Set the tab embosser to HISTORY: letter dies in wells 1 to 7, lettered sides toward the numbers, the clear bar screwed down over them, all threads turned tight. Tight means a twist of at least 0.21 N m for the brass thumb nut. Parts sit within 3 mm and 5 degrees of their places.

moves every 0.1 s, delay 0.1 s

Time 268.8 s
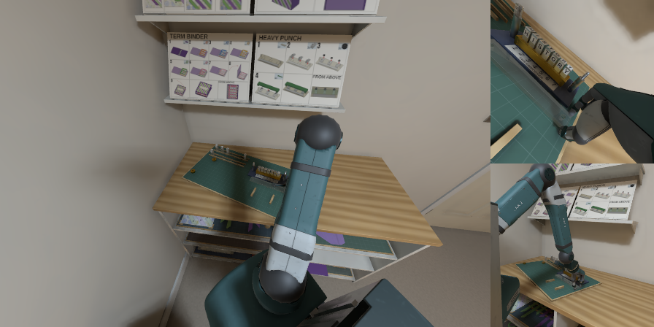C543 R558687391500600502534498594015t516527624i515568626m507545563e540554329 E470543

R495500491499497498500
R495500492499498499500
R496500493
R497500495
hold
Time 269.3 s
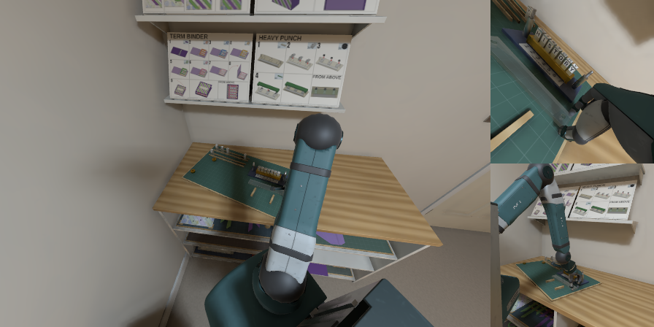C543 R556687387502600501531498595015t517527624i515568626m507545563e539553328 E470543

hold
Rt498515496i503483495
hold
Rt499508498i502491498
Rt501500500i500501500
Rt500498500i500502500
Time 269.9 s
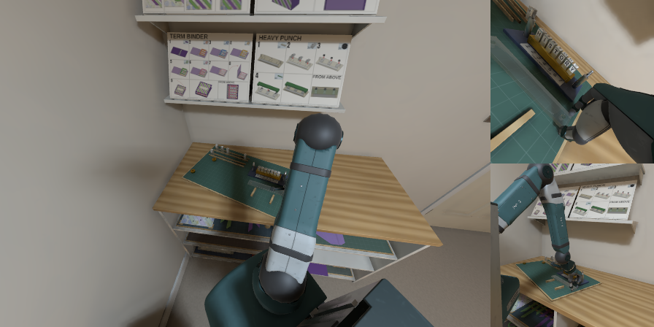C543 R556687387502600501531498595017t517525624i515569626m507545563e539553328 E470543

Rt500496500i500504500
R499496500t499492500i500507500m500499503
R499489500t499492500m500499506
R494486502501501502500t499495500i500504500m500498507
R485490506502502504500t499499500i500501500m499499507
R477495510503502506500m499500505
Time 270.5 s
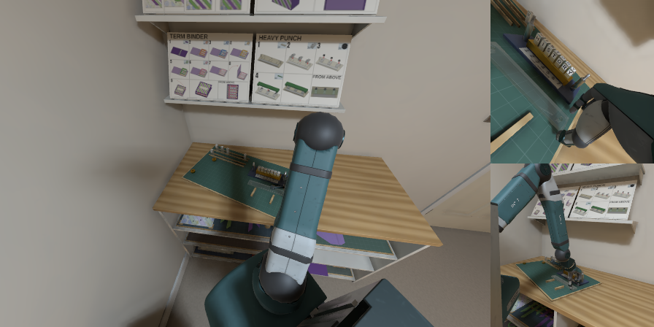C543 R555683388501600502532498595027t516518625i515576626m507544568e538550325 E470543

R472498512503503507500m500500504
R469500513503503508500
R468500514503503509500m500500501
R470501513503503508500
R474500511503503507500
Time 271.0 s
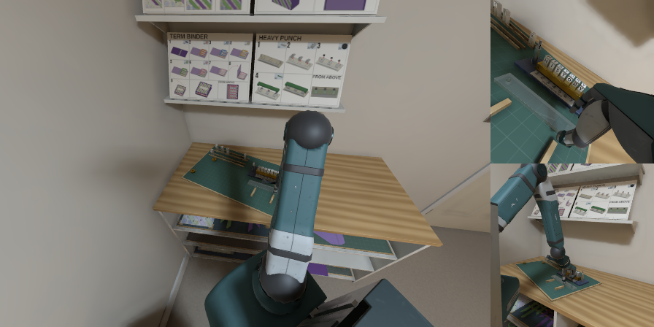C543 R541682394488599507537498593027t515518625i515576626m507543574e532551327 E470544

R480500508502502505500
R486500505501501504500
R491500503
hold
hold
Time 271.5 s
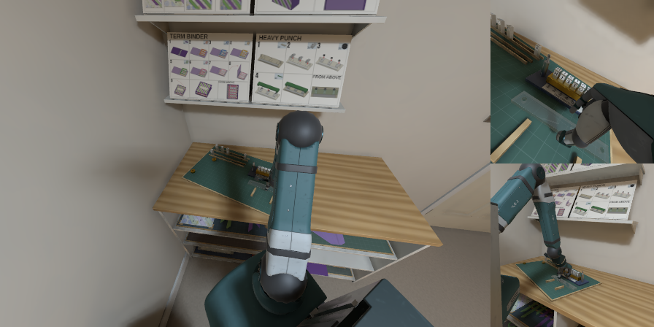C543 R531682398480597511540498592027t515518625i515576626m506543574e529552329 E470543

hold
R500506500
R500511499
R500513500
R500510500
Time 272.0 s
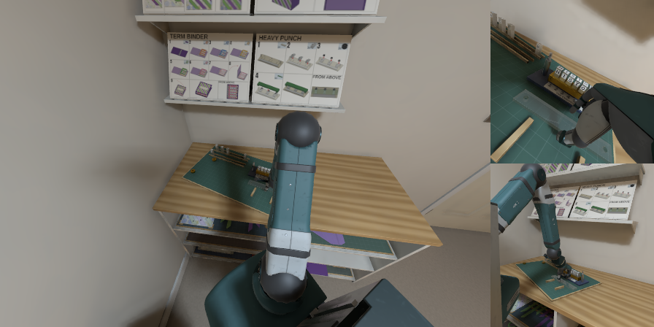C543 R531685398480597511540498592027t515518625i515576626m506543574e529554332 E470543

R500506499
hold
Rt500505500i501494500
R500501500i500494500
Ri500494500
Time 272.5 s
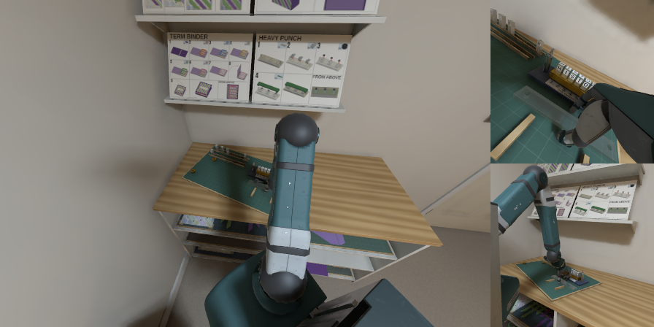C543 R531687398480597511540498592026t516519624i515575626m506543574e529555333 E470543

Rt500505500i500494500
Rt500506500i500499500
hold
Rt500507499
Rt500508499
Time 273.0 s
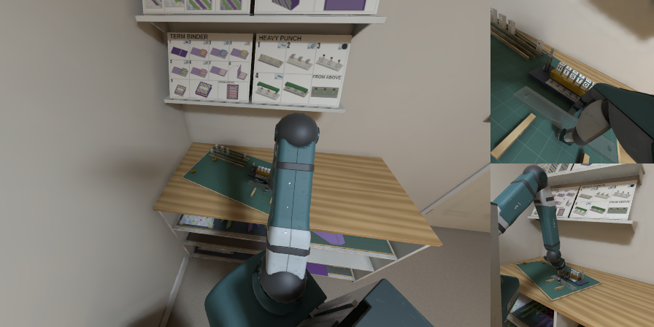C543 R531687398480597510540499592021t515520625i515571626m506543574e529555333 E470543

Rt500508499
hold
Rt499501499i500497499
Rt500506498i501492498
Rt501513497i502486497m500500497
Rt501520495i502482495
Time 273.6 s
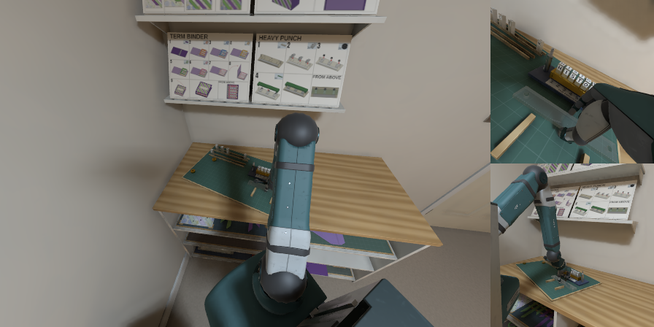C543 R531687398480597510540498592017t516524624i515569625m506543574e529555333 E470543

Rt501520495m500500497
Rm500500497
Rm500500497
Rm500500497
Rm500500497
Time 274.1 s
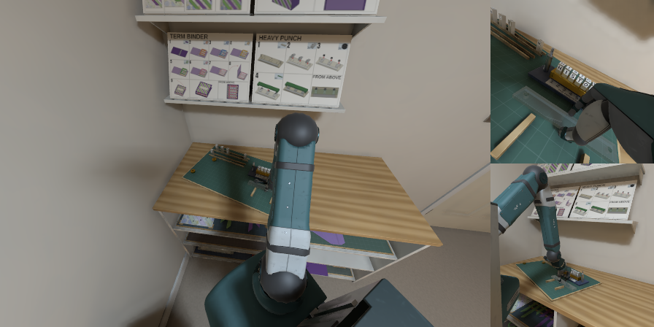C543 R531687398480597510540498592015t516525624i515566625m506543569e529555333 E470543

hold
Rm500500497
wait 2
R500492500m500501498
R500481500
R500470500t501516496i502487497
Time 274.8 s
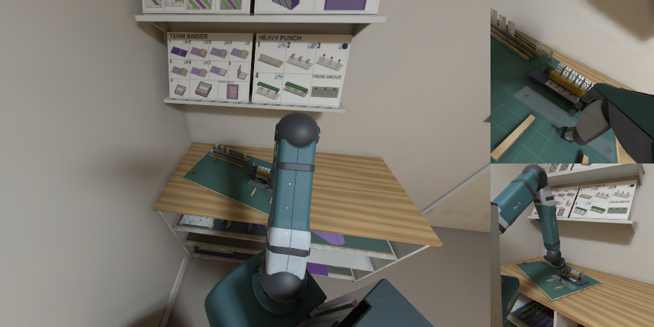C543 R531685397480597510540498592015t515525624i515567625m506544564e529554332 E470543

R500465500t501511498i502492499m500501499
R500463504t501513497i502490498
R501464510t501514497i502487497
R503470520t501515496i502484495
R505478529t501517495i502482494
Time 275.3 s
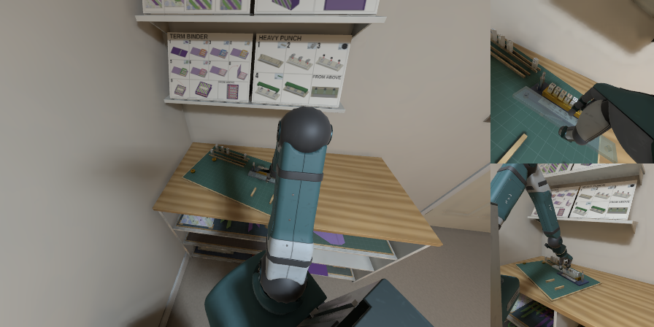C543 R531667401480597511540498592015t516527624i515568626m506545563e527545319 E470543

R507488535499499499500
R507495536t501518495
R506499533i503483495
R505500527
R504502518501499499500
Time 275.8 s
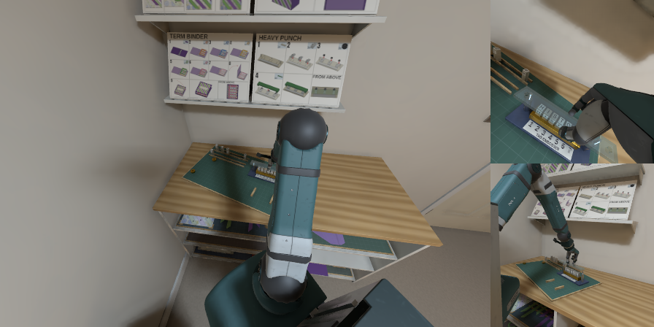C543 R534663418481598509539499592015t516526624i515567625m506545563e528548324 E470543

R502504510
hold
R500501501
hold
hold
R501501499500501501500
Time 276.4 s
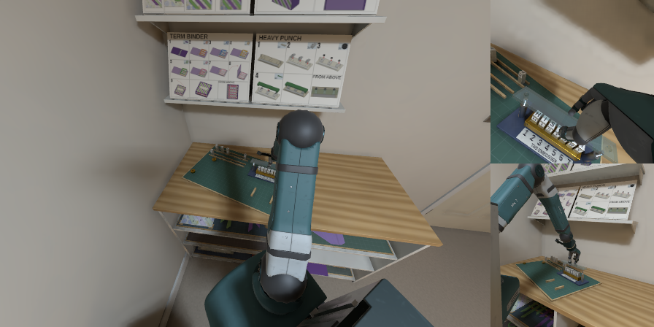C543 R535664422482598510538498592015t515526624i515567625m506545563e529550328 E470544

R501503499500502501500
R500505499
R500506500
R500505500
R500505500
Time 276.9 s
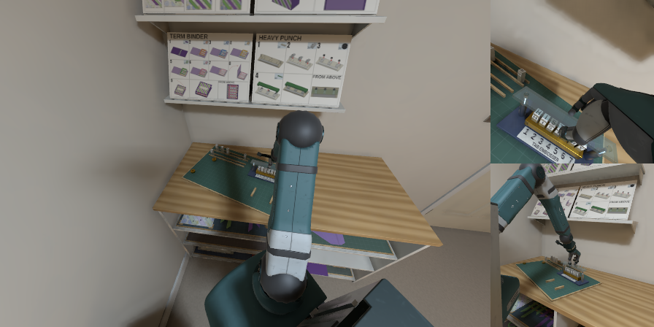C543 R535666421481598510540498592015t515526624i515567625m506545563e529551329 E470543

R500506500
R500506500
R500506500
R500505500
R500505500
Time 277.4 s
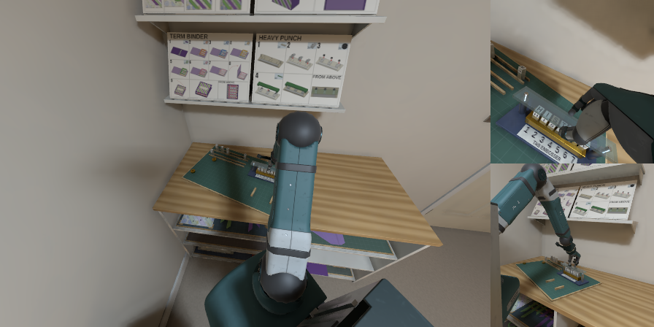C543 R535669421481598510540498592015t515526624i515567625m506545563e529553331 E470543

R500505500
R500505499
hold
hold
hold
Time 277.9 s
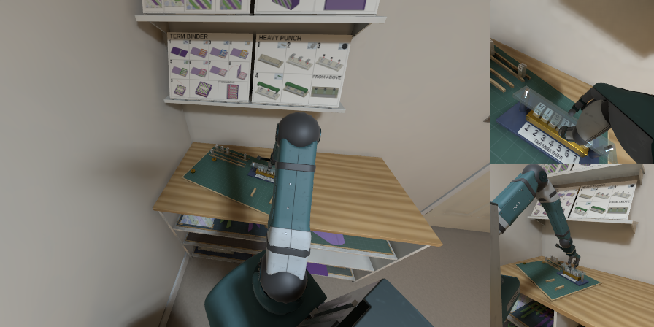C543 R535671421481598510540498592016t515526624i515568625m506545563e529554332 E470543

Rt501509498i501491498
Rt499500500i500499500
Rt500498500i500502500
Rt500496500i500504500
Rt500493500i500507500m500499503
Rt500493500i500507500m500499507
Rt500496500i500504500m500498507
Rm500499507
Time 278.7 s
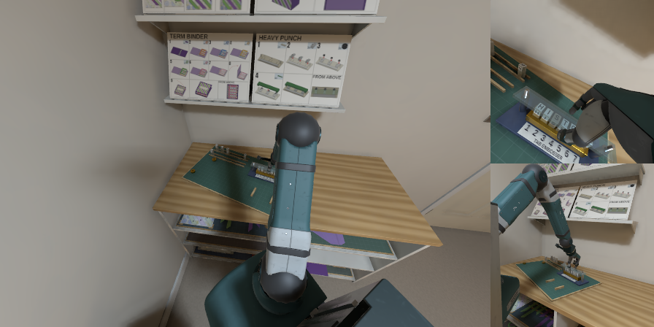C543 R535671421481598510540498592026t515518624i515576625m506544567e529554332 E470543

Rm500500505
hold
Rm500501502
hold
R500496500m500500501
R500488500
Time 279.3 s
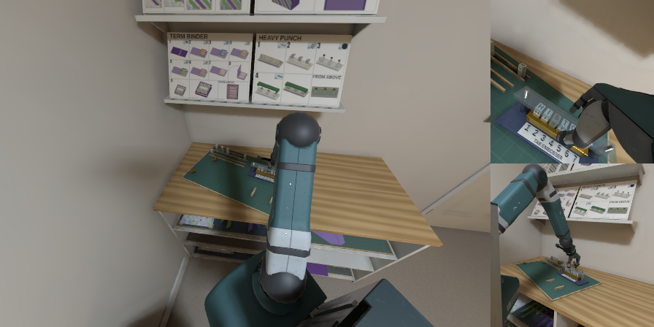C543 R535671421481598510540498592027t515518624i515576625m506544574e529553332 E470543

R500484500
R500486500
R500491501
hold
hold
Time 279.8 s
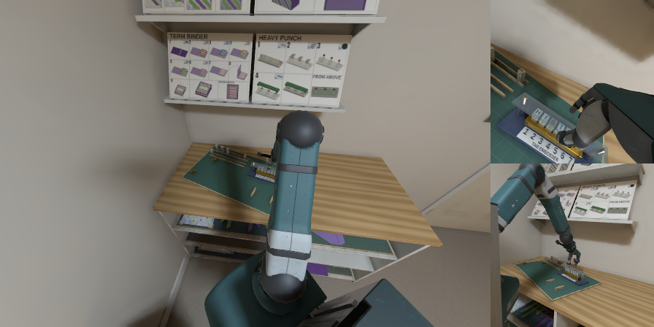C543 R535665421481598510540498592027t515518624i515576625m506544574e529551328 E470544

hold
R498492500500500500500t500503500i500497500
R494485502500498500500t501508499i501493499m500500498
R481489508500494499500t500503500i500497500m499500500
R468498514499490498500t500499500i500501500m500500501
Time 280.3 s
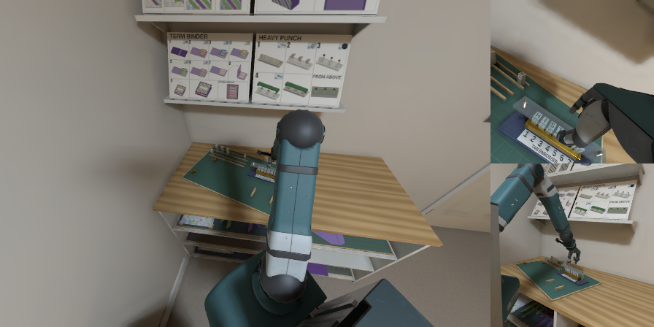C543 R533661422481598510538498592021t516522624i515572625m506544573e527550327 E470543

R457505519499488497500
R453507520499487497500
R451507520499487497500
R450507521500487497500t500499500
R449508521500487497500
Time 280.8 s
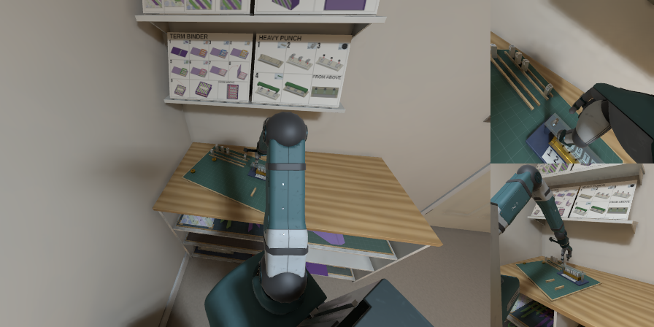C543 R511664432485599504517499599024t515520624i515574625m506544575e519556335 E470544

R449507520500487497500
R449507520500487497500
R449507520500488497500
R449508520501488497500
R450507519501488497500
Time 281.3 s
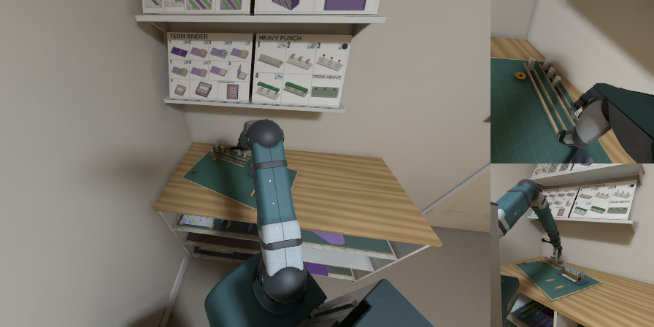C543 R488667442490600500495499600025t515519624i515574625m506544575e511564342 E470544

R450507519501489497500
R451507520501489497500
R452508519501489497500
R455507518501491497500
R461507515501492498500
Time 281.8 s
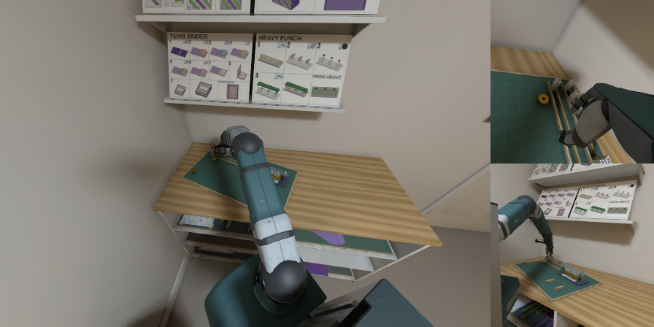C543 R461672453497600500473500596025t515519624i515574625m506544575e497584351 E470543

R469509512501494498500
R478511508501496499500
R485513506501497500500
R491513503
R496511501500499500500
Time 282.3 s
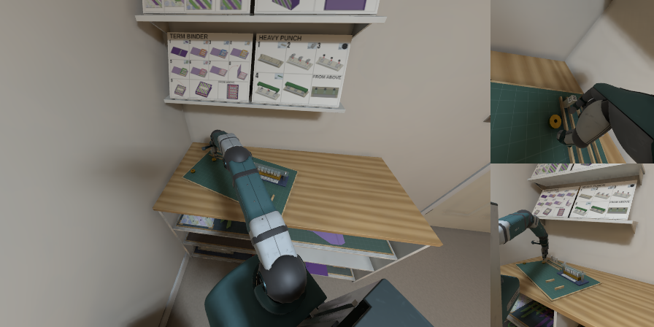C543 R448677458500600500464500593025t515519624i515574625m506544575e492597355 E470543

R499506501
hold
hold
hold
R499507498
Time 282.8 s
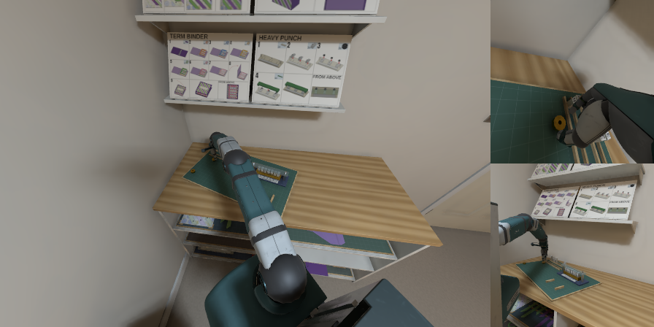C543 R448680458500600500464500593025t515519624i515574625m506544575e492599355 E470543

R497514498t500505500i500495500
R497516498
R499513499
R500508499t500504500i500495500
R500502500t500504500i500495500
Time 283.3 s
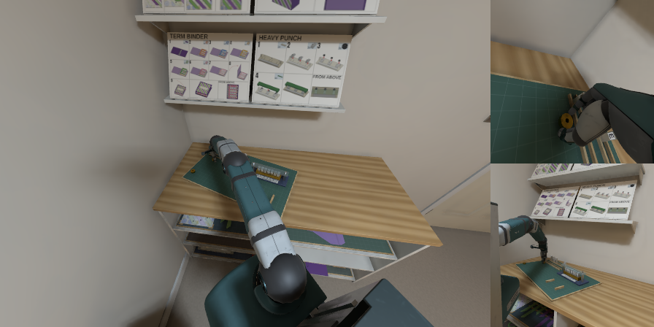C543 R447686458500600500464500593018t515524624i515570625m506544575e491602355 E470543

Ri500501500
Rt500504500i500502500
Rt499500500i500499500
Rt500504499i500492499m500500499
Rt501508497i501487497m500500497
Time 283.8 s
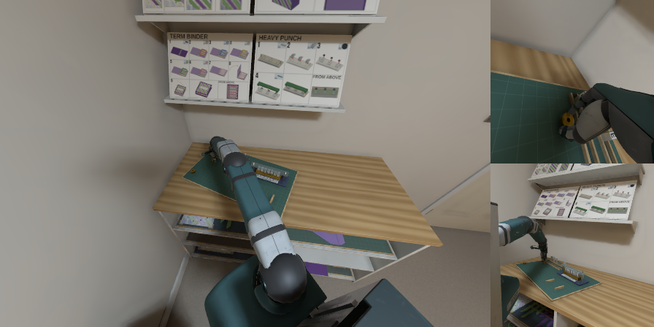C543 R447686458500600500464500593014t515527624i515569626m506544575e491602355 E470543

Rt501512496i502486496
R500498500m500500497
R502490500t501513497m500500497
R505482498m500500497
R517476493500502500500m500500497
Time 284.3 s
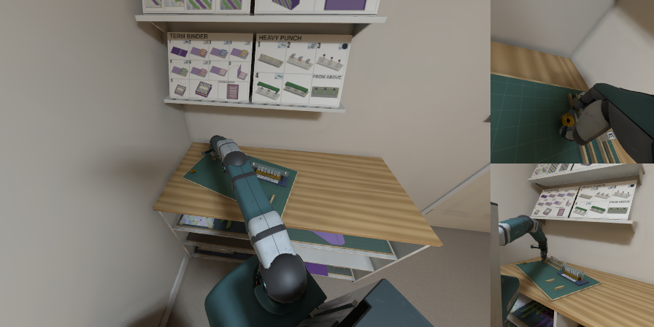C543 R448683457500600500464500593012t515528624i516565625m507544570e492599355 E470543

R529476488500504500500m500500497
R540479483500505500500
R546484481499506500500m500500497
R550487480499507500500
R550488480499507500500m500500497
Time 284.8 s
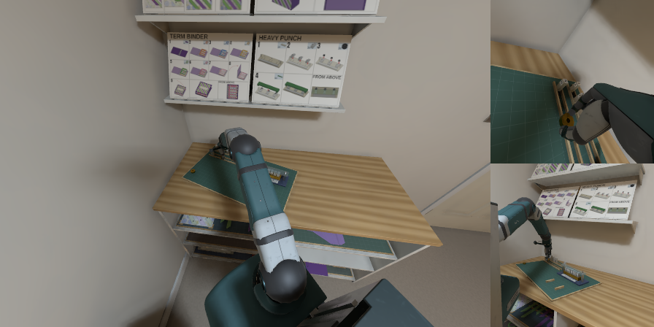C543 R465673450499600500472499596012t515528624i516565625m507544566e499580350 E470544

R550488480500507499500
R551488480500507499500
R551489480499507499500m500501498
R551489481499508500500
R549489482499508500500
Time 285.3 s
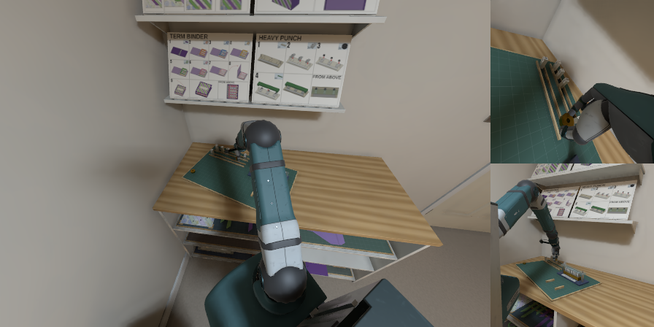C543 R491667439500600501484499599012t515528624i516565625m507544563e510564342 E470543

R545489483499507500500
R538491486499506499500
R531494489499505500500
R521499493
R513502496500502500500
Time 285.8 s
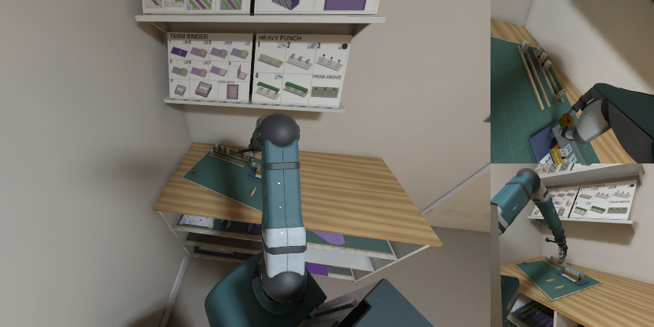C543 R510663431499600500496500600012t515528624i516565625m507545562e518556334 E470543

R506503498
hold
hold
hold
R500501501
R500503502
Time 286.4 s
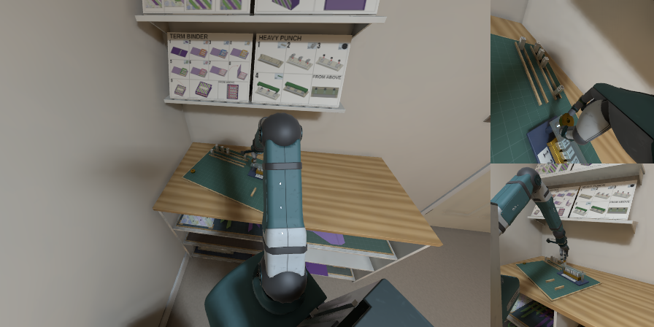C543 R512664431500600500497500600012t515528624i516565625m507545562e520555334 E470543

R500505502
R501505501
R501505500500500500500
R500505500
hold
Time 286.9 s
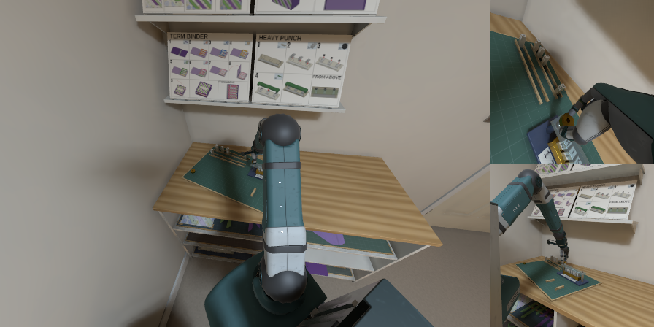C543 R513667431500600500497500600012t515528624i516565625m507545562e520557336 E470544

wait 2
R500500499t501509498i501491498
R500500498t500503499i500497499
R500499497t500499500i500501500
R499499496t500496500i500503500
R499499496t500494500i500504500
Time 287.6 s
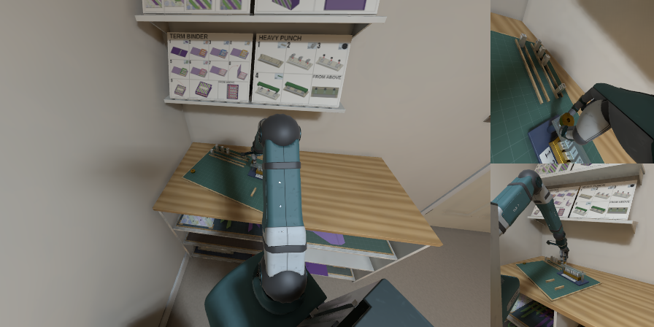C543 R512667431500600500497500600014t515528624i515569625m507545562e520556335 E470543

R501499496t500493501i500505500m500499505
R508499492500501499500i500504500m500499506
R514500488500502500500t500497500
R514500481500502500500t500498500m500500506
R508500478m500500506
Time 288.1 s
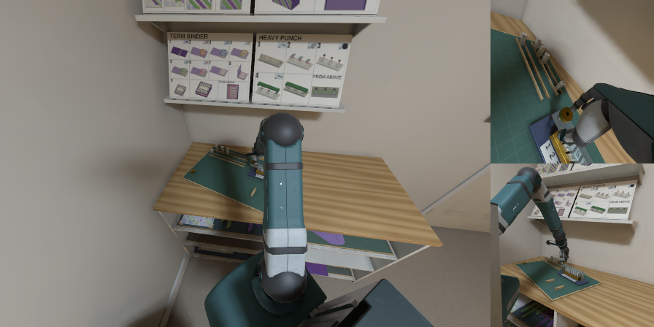C543 R516667427500600500499500600026t515521624i515579626m507544568e521554332 E470544

R495500480499499500500i500494499
R484500487499497500500i501494499
R478501497500496500500i501496499m500500501
R478501507500496500500
R483501517500497500500i501502501
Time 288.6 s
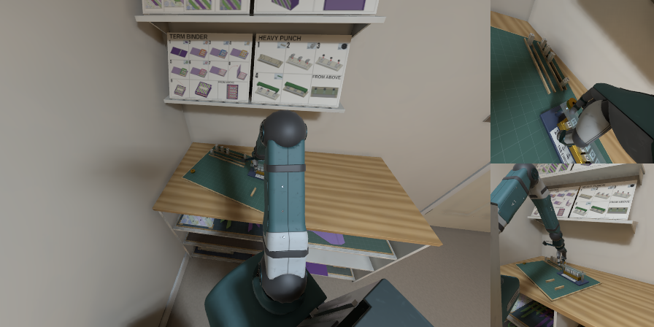C543 R512667420500600500496500600023t515519624i515571624m507544573e520551329 E470543

R491501522
R504501521500501500500i500508502
R516501514500503500500i499510502
R522500503500504500500i498509501
R523501493500504500500
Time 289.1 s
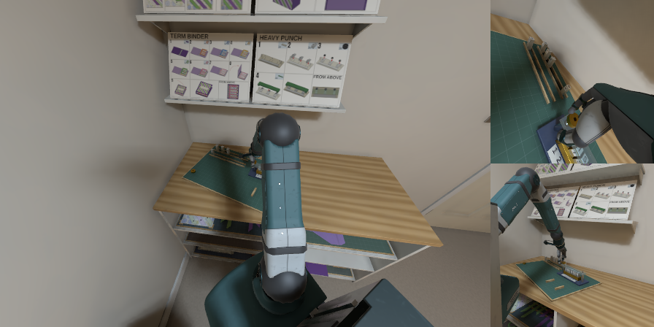C543 R511667428500600500495500600025t515519624i517575626m507544574e520555334 E470543

R517501484500503500500i498499500
R508500479i499495500
R495499481500499500500i499495500
R484500487500497500500i500494499
R479501498500496500500i501495499
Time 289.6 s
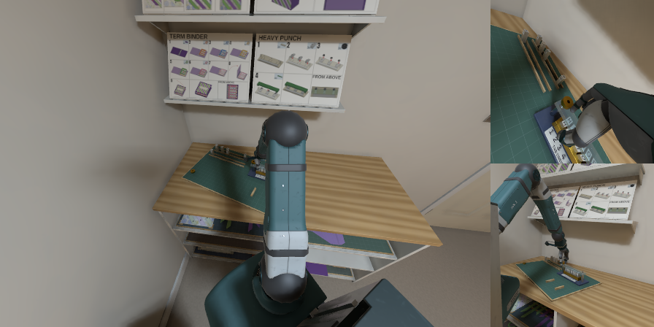C543 R515667420500600500498500600026t515519624i513577626m507544574e520551329 E470544

R478501508500496500500i501497500
R483501517500497500500i501501500
R491501522i501504501
R504500521500501500500i500508501
R516501515500503500500i499511502
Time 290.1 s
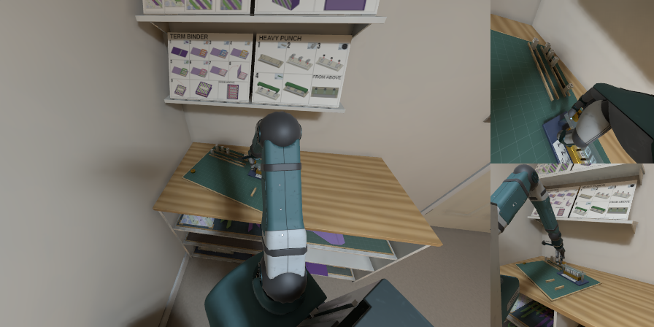C543 R508667426500600500494500600021t515519624i516567624m507544574e518555333 E470544

R522501504500504500500i498510501
R524501494500504500500i498504500
R518500484500503500500
R508500479i499495500
R495500481500499500500i500495500
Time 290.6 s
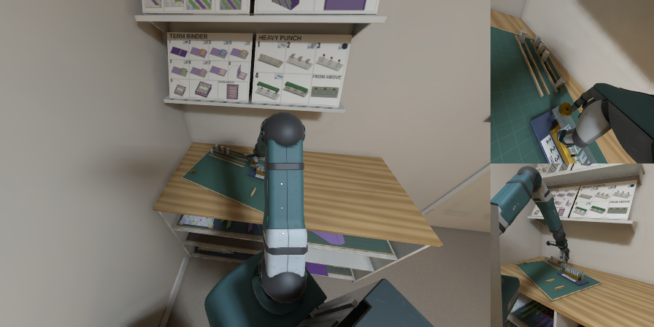C543 R516667425500600500499500600028t515519624i515581626m507544574e521554332 E470543

R484500487500497500500i500494500
R479500498500496500500i501495500
R478500508500496500500i501497500
R483501517499497500500i501501500
R491502522i501504500
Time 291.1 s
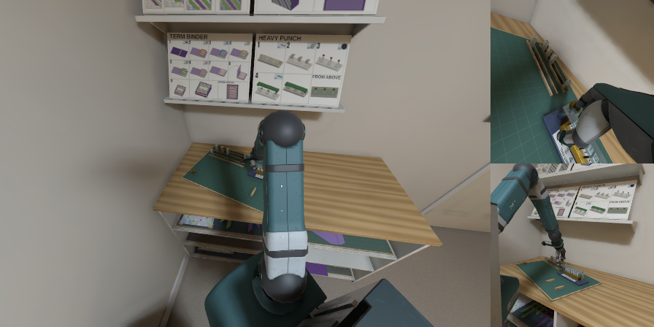C543 R510667421500600500494500600022t515519624i515569625m507544574e519553331 E470544

R504501521500501500500i500508501
R516501515501503500500i499510501
R523500504501504500500i498509501
R524500496500504500500
R515500494
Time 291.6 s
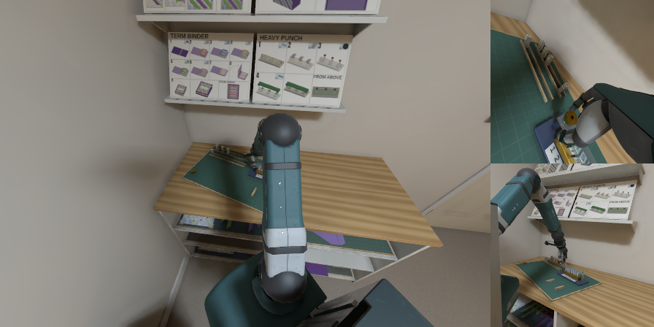C543 R513667428500600500497500600027t515519624i516579626m507544574e520555334 E470544

Ri499495500
Ri500496500
Ri500496499
R501500499i500496499
R502500490500501500500
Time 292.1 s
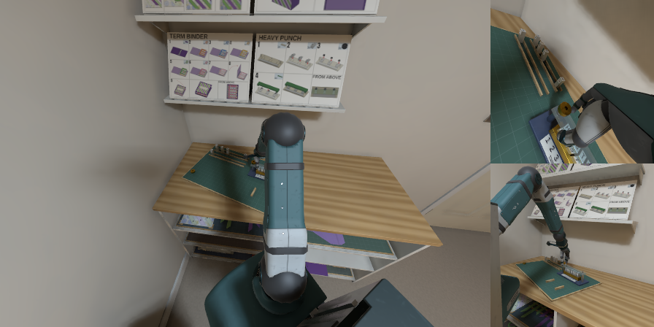C543 R516668426500600500499500600026t515519624i515577626m507544574e521555333 E470543

R502500482i500497500
R494500481500499500500i501496500
R484500487500497500500
R479501498500496500500i501500500
R480501507500496500500
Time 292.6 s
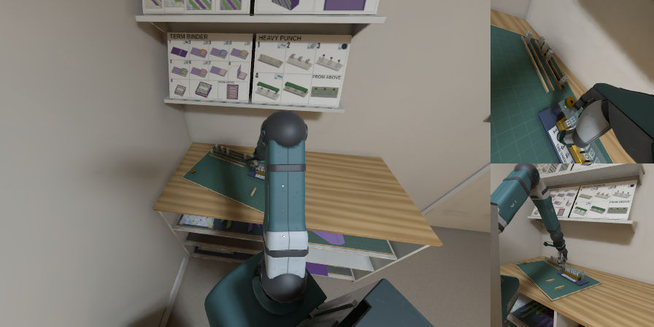C543 R514668420500600500498500600024t515519624i515572625m507544574e520552330 E470544

R484501517499497500500i501504501
R492501523
R505501521500501500500i499508501
R516500514501503500500i499508501
R522500503500504500500i498506501
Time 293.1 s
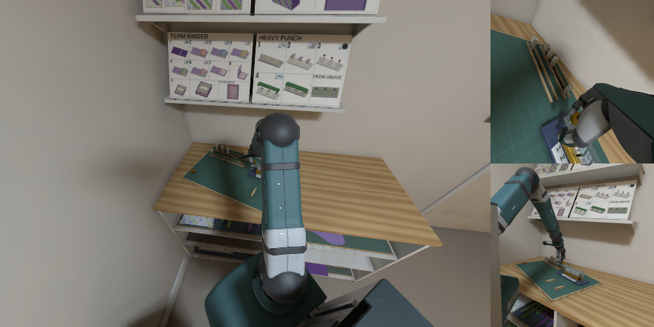C543 R509668427500600500494500600023t515519624i517572625m507544574e519555334 E470544

R522500494500504500500
R516501484500503500500i498497500
R509501478i499494499
R496500481500499500500i500493499
R485500487500497500500i501492499
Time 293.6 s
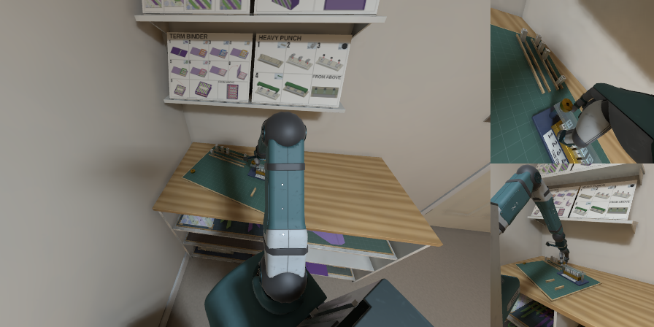C543 R517668423500600500499500600028t515519624i513581626m507544574e521553331 E470543

R479500498500496500500i501495500
R479501507500496500500i501498500
R484501517499497500500i501501500
R492501522i501504500
R504501521500501500500i500507501
